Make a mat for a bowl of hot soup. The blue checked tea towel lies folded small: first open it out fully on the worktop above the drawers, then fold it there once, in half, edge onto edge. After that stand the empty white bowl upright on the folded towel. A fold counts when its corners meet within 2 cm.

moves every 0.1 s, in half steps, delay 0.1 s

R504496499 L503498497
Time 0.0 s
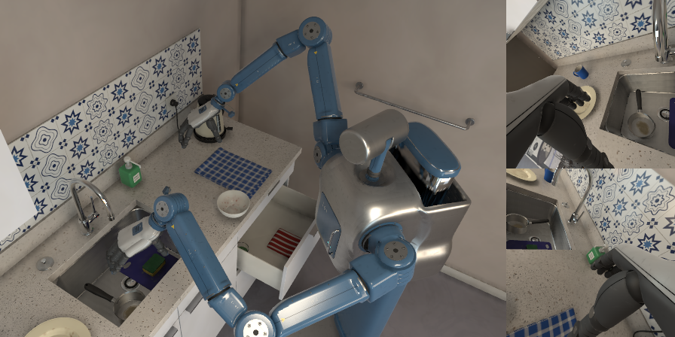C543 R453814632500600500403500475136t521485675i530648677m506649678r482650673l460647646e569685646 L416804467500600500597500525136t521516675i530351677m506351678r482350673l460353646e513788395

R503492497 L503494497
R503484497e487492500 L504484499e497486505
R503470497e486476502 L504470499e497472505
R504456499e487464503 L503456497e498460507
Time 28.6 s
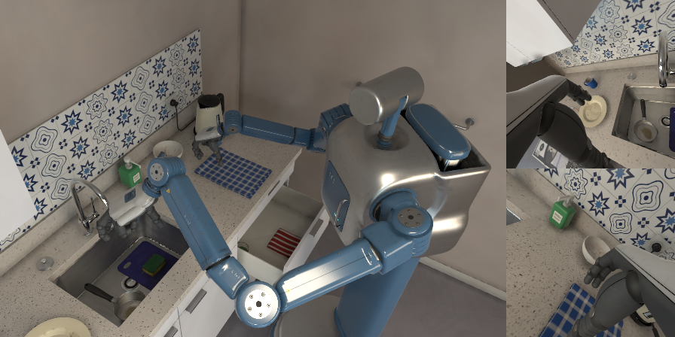C543 R461845638499600500413499549089t522488676i533598678m508599678r486557594l470556585e595819640 L416767467500600500597500525136t521516675i534352677m509351678r486443594l470444585e513751395

R561506466500530497500t500515503i500493499m500496498r500500498l500500498
R562508468500530497500t500501500i500499500m500498500r500499500l501500500
R562508468500530497500t500502499r500500501
R562508468500530497500t500500498r500500501
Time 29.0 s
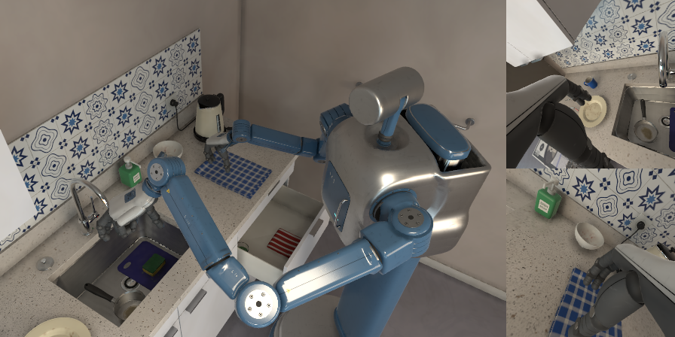C543 R474846632499600500427499568079t522495678i533595678m509597677r486557593l470556584e602826631 L416767467500600500597500525136t521516675i534352677m509351678r486443594l470444585e513751395

R561508466500530497500t500507499
R562508468500530497500t500509500
R562508468499530496500t500510500e510522460
R562508468499532496500t500511500e510520460
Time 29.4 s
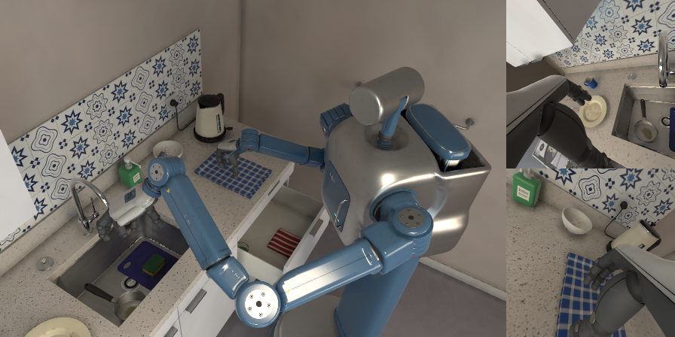C543 R488848624498600500446499584072t522503677i533597678m509597678r486557594l470556585e609831621 L416767467500600500597500525136t521516675i534352677m509351678r486443594l470444585e513751395

R561508466500532497500t499511500e510520457
R559508467500530497500t499511500
R558508469500528497500t500511500
R549506474499524496500t500511500
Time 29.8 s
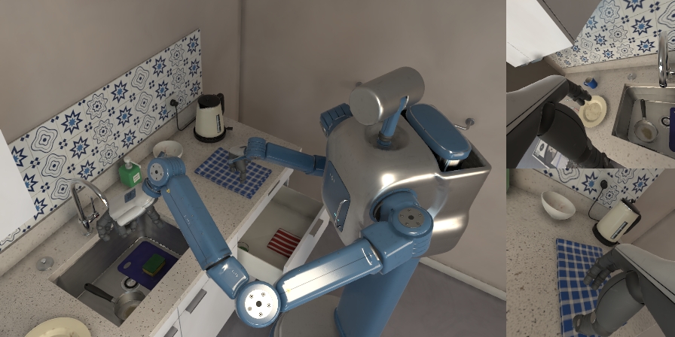C543 R499850619498600500465499594060t521515677i533597678m509597678r486557594l470556585e614834611 L416767467500600500597500525136t521516675i534352677m509351678r486443594l470444585e513750395

R535504480499516496500t500512500
R521502487500510497500t500512500
Rt500512500
R503500497t501512498i500494499m500494498r500500499l500500499
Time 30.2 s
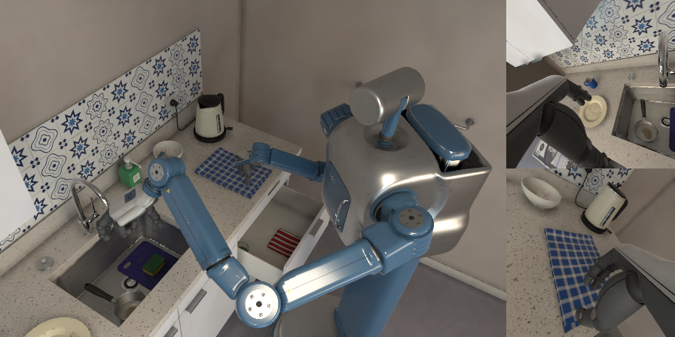C543 R505851615499600500475500597046t521529677i533597678m509597678r486557594l470556585e616836606 L416767467500600500597500525136t521516675i534352677m509351678r486443594l470444585e513750395

Rt502530492i498484496m500485495r500500496l500500497
Rt499500500i500501500m500501500r500500501l500500501
Rt499494502m500506502r500500501l500500501
R503502497r500500502
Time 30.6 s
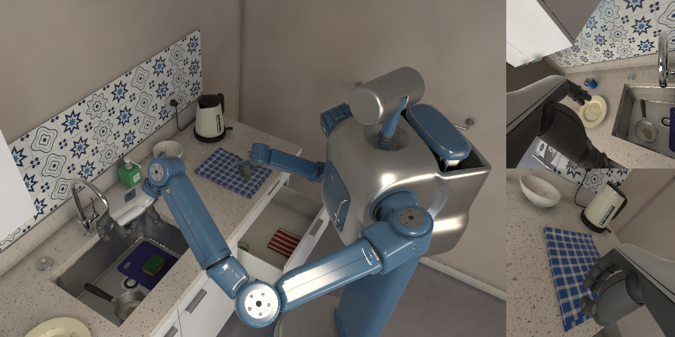C543 R505851615500600500475500597023t522546674i533590677m509591676r486557593l470555584e615836606 L416767467500600500597500525136t521516675i534352677m509351678r486443594l470444585e513750395

R508522493
R512546487e525498489
R514558485e529498488
R512554490e525498486
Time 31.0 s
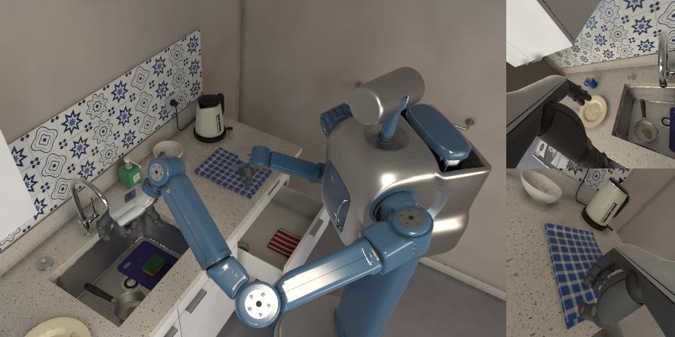C543 R506858614500600500475500597038t521537676i533596678m509596678r486557594l470556585e620835605 L416767467500600500597500525136t521516675i534352677m509351678r486443594l470444585e513751395

R508542493498500501500e515500487
R503524497e505500493
R502510499
R503502497
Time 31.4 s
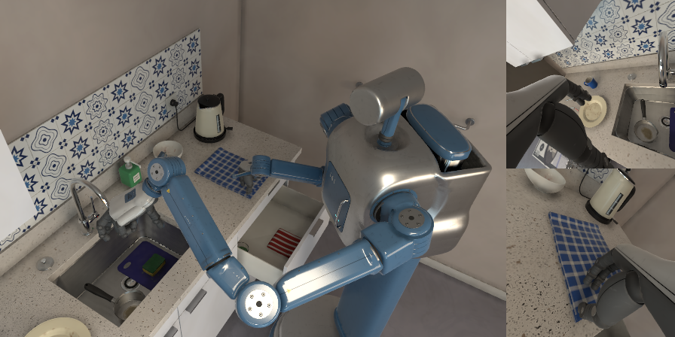C543 R507866613500600500475500597038t521537676i533596678m509596678r486557594l470556585e623835603 L416767467500600500597500525136t521516675i534352677m509351678r486443594l470444585e513751395

hold
hold
hold
R503500500
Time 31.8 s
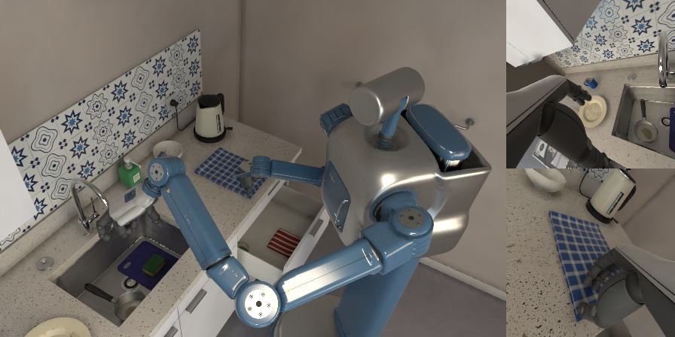C543 R507867613500600500475500597038t521537676i533596678m509596678r486557594l470556585e624835603 L416767467500600500597500525136t521516675i534352677m509351678r486443594l470444585e513751395

R503502500
R502502499
R502502499
R503504497
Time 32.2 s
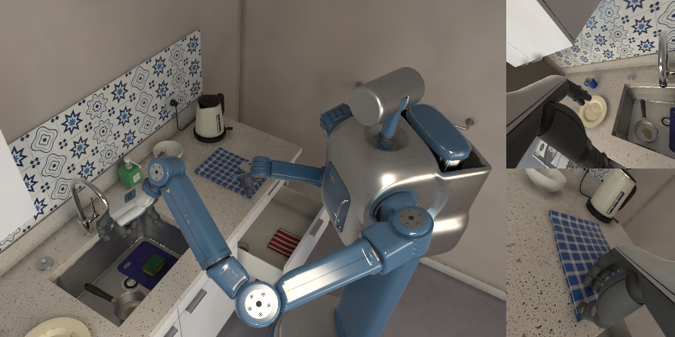C543 R507867613500600500475500597038t521537676i533596678m509596678r486557594l470556585e624835602 L416767467500600500597500525136t521516675i534352677m509351678r486443594l470444585e513751395

R503504497
R503504497
hold
R503504500
Rt500499501
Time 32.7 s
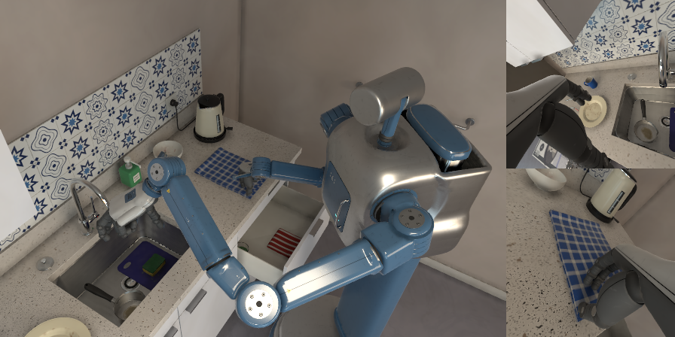C543 R507868613500600499475500597038t521537676i533596678m509596677r486557594l470556585e624835602 L416767467500600500597500525136t521516675i534352677m509351678r486443594l470444585e513751395

hold
Rt501499501m500501501
Rt501502500m500499500
R503504497t500505500i500496500m500496500
Rt500506500m500495500
Ri500496500
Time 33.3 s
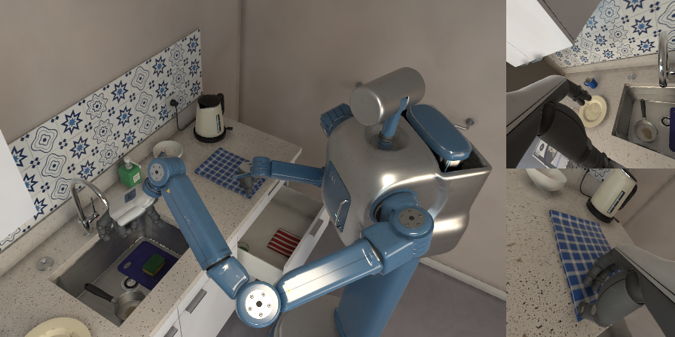C543 R507868612500600499475501597033t521539677i533594678m509593678r486557594l470556585e624835602 L416767467500600500597500525136t521516675i534352677m509351678r486443594l470444585e513751395

R503502500t501506499i500496500m500495500
Rt501506499i500496500m500495500
Ri500496500m500495500
Rt500503500i500496500m500495500
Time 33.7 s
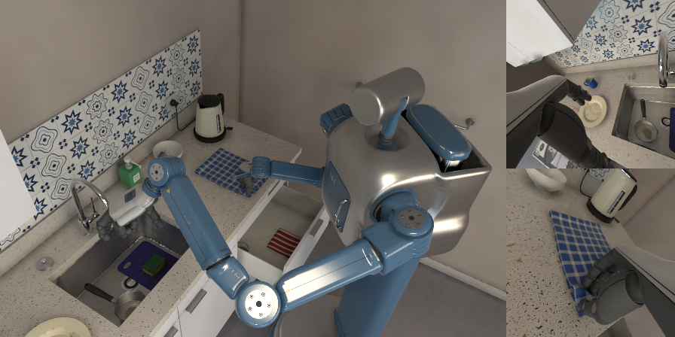C543 R507868613500600499475501597023t521545676i533589678m509588678r486557594l470556585e624835602 L416767467500600500597500525136t521516675i534352677m509351678r486443594l470444585e513751395

Rt500503500i500496500m500495500
R504504499t500503500i500496500m500495500
Rt500504500i500496500m500495500
Rt500504500i500496500m500495500
